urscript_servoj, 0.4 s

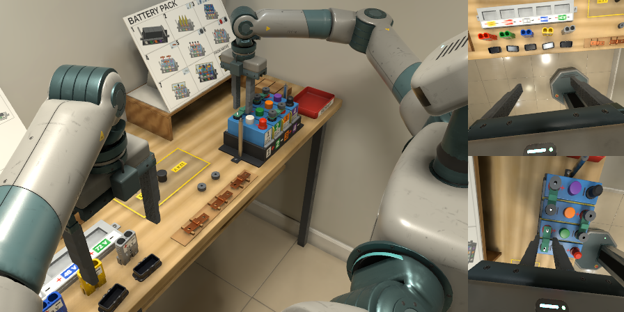R joints 101 54 -96 91 -83 93 -49, 636 -388 126, 0 0 -100, -100 7 0, 33. L joints 124 56 -92 120 -60 103 -113, 451 287 292, 0 0 -100, 0 -100 0, 128. Torso joints 617. Base. Camera 81 565 803, 41 -67 -62, -85 -53 0
servoj([1.7711, 0.9370, -1.6757, 1.5904, -1.4516, 1.6243, -0.8477]) # right
rq_move(188) # right
servoj([2.1684, 0.9721, -1.6107, 2.0860, -1.0484, 1.7898, -1.9749]) # left
rq_move(0) # left
set_torso([0.617])
set_base([0.000, 0.000, 0.0000])

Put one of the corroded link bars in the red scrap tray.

servoj([1.7804, 0.9346, -1.6714, 1.5852, -1.4446, 1.6372, -0.8495]) # right
rq_move(254) # right
set_base([0.000, 0.000, 0.0001])
